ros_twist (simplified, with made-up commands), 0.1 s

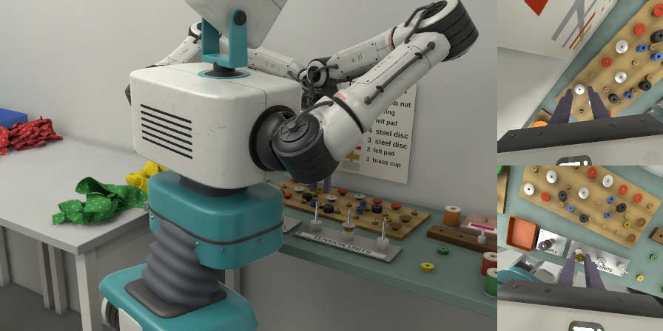R 306 -45 113, 1 0 -100, 45 -89 0, 21. L 483 150 53, 5 1 -100, -45 -89 -3, 38. Base. Camera -616 -873 585, 62 72 -33, 76 -65 0

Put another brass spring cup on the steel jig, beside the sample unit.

right_twist: {linear: {x: -0.005, y: 0.000, z: 0.000}, angular: {x: 0.00, y: 0.00, z: 0.00}}
right_gripper: {position: 0.015}
left_twist: {linear: {x: 0.001, y: 0.003, z: 0.000}, angular: {x: 0.00, y: 0.00, z: 0.00}}
left_gripper: {position: 0.038}
cmd_vel: {linear: {x: 0.000, y: 0.000}, angular: {z: 0.00}}
